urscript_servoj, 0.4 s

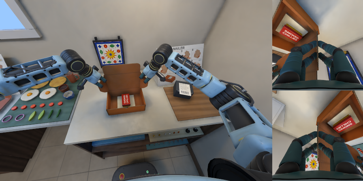R joints 68 38 -58 97 65 -86 -81, 574 -129 188, 36 21 -91, -64 76 -8, 0, tips 19 -5 130, 19 7 130, -19 7 130, -19 -5 130. L joints 100 45 -99 99 85 -64 -74, 571 140 189, 37 -20 -91, 63 78 8, 0, tips 19 5 130, 19 -7 131, -19 -5 130, -19 7 130. Torso joints 736. Base. Head -8 48. Camera 132 -11 584, 66 -9 -74, -14 -99 0
servoj([1.1790, 0.6618, -1.0153, 1.6943, 1.1337, -1.4964, -1.4090]) # right
rq_move(255) # right
set_thumb([0.019, -0.005, 0.130]) # right
set_index([0.019, 0.007, 0.130]) # right
set_middle([-0.019, 0.007, 0.130]) # right
set_ring([-0.019, -0.005, 0.130]) # right
servoj([1.7382, 0.7840, -1.7315, 1.7204, 1.4869, -1.1203, -1.2935]) # left
rq_move(255) # left
set_thumb([0.019, 0.005, 0.130]) # left
set_index([0.019, -0.007, 0.131]) # left
set_middle([-0.019, -0.005, 0.130]) # left
set_ring([-0.019, 0.007, 0.130]) # left
set_torso([0.736])
set_base([0.000, 0.000, 0.0000])
set_head([-0.1387, 0.8363])

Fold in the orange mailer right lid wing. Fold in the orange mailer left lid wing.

servoj([1.0348, 0.5968, -1.1248, 2.0314, 0.5322, -1.6401, -0.3226]) # right
set_thumb([0.019, 0.021, 0.112]) # right
set_index([0.019, -0.031, 0.099]) # right
set_middle([-0.019, -0.031, 0.099]) # right
set_ring([-0.019, 0.031, 0.099]) # right
servoj([1.7064, 0.6899, -1.8225, 2.0562, 0.8595, -1.3183, 0.0579]) # left
set_thumb([0.019, -0.022, 0.111]) # left
set_index([0.019, 0.032, 0.098]) # left
set_middle([-0.019, 0.032, 0.099]) # left
set_ring([-0.019, -0.029, 0.101]) # left
set_base([0.000, 0.000, -0.0005])
